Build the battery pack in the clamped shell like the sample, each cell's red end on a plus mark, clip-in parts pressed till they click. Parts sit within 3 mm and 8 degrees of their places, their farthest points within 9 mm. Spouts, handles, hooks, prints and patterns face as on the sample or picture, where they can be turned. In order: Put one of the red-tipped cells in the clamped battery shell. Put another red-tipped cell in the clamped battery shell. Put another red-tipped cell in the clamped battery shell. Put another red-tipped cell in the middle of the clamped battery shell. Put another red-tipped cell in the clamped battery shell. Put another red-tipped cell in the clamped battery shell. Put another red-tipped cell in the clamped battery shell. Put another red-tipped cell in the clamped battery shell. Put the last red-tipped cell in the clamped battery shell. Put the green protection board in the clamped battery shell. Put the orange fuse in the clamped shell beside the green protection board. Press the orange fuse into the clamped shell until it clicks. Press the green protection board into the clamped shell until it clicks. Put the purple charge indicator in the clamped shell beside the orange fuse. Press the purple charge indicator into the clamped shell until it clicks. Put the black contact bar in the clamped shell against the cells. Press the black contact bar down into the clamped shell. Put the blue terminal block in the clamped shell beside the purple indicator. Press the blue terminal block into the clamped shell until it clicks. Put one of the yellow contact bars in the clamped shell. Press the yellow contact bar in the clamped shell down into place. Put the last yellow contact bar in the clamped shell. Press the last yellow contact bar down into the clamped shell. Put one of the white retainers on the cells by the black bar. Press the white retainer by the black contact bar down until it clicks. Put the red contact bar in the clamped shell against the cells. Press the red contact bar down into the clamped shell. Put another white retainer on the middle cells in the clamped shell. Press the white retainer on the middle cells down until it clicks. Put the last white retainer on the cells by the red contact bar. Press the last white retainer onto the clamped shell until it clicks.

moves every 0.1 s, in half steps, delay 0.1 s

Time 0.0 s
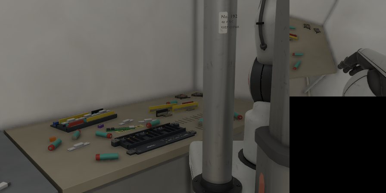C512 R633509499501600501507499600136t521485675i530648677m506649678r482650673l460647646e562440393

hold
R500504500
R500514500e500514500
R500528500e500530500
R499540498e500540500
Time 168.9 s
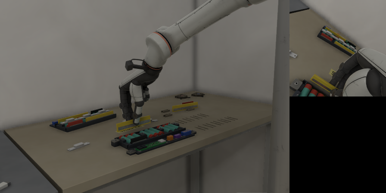C512 R487575494499600501439498579002t521556677i534578678m509579678r486561579l469559572e582474404

hold
hold
hold
hold
R501506498501502504500
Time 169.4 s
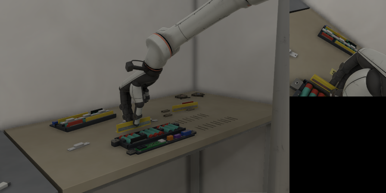C512 R487575494499600501439499579002t521556677i534578678m509579678r486561579l469559572e582474404

R503512497504502505500
R503510497
R501506498
R503502497
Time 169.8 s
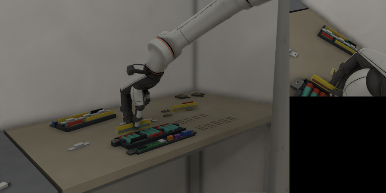C512 R487577494497600502440496580002t521556677i534578678m509579678r486561579l469559572e582474404

R507500494500502500500
R506498492
R506500492
R507498494
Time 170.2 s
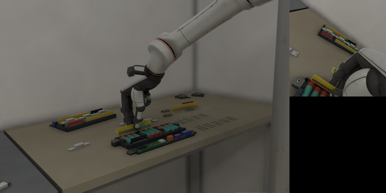C512 R487578493497600503441496580002t521556677i534578678m509579678r486561579l469559572e583474403

R505498496
R503500497
R501504498
R502504499
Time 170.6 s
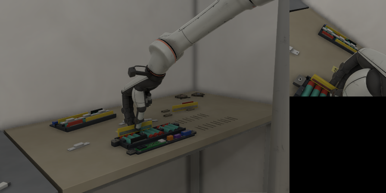C512 R488578492497600503441496580002t521556677i534578678m509579678r486561579l469559572e583474403

R502504499
hold
hold
hold
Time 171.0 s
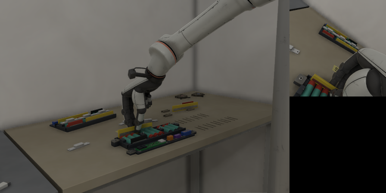C512 R488579492497600502441496580002t521556677i534578678m509579678r486561579l469559572e583474403

Rt501504499i499498499m500497499
Rt499500500i500499500m500499500
Rt500499500i500501500m500501500
Rt500499500i500502500m500502500
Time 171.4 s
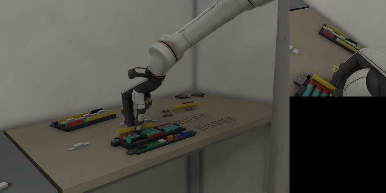C512 R488579492497600502441496580003t521554677i534579678m509579678r486561579l469559572e583474403

Rt500498500i500503500m500503500
Rt500497500i500503500m500503500
Rt500496500i500504500m500503500r500498505l500498504
hold
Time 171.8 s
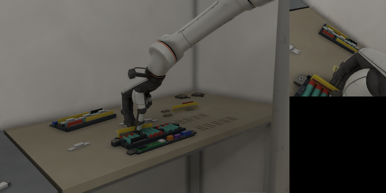C512 R488579492497600502441496580009t521552677i534582678m509583678r486561579l469559572e583474403

Rr500497509l501498508
Rr500499506l501498506
R502492499r499500505l500500504
R502482499r500500503l500500502
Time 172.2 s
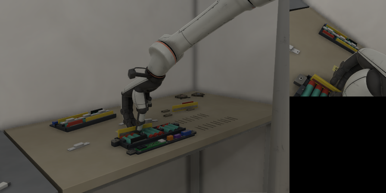C512 R488579492497600502441496580013t521550677i534584678m509584678r486558589l469556581e583474403

R502476499r500500503l501500502
R502480499l501500502
R500486500r500499502l501500502
Rr500499502l500499502
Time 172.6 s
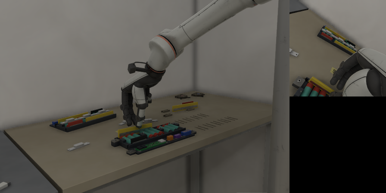C512 R488575492497600503441496580013t521550677i534584678m509584678r486558592l470556583e584474402

hold
hold
R497498497499498498500t500506500i499494500m500494500
R492498494498496499500
R490498495498496499500t500506500i500494500m500494500
